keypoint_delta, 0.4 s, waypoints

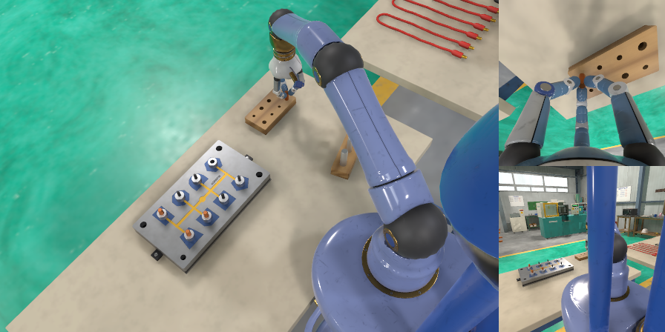R 3 1053 935, 0 100 0, -99 0 16, 8, tips 0 -12 147, 11 6 147, -10 5 147. Base. Camera 1965, -9 84 54, 99 10 0

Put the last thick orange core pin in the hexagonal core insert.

R491443490493501502508501499t500515492i481489487m519489487
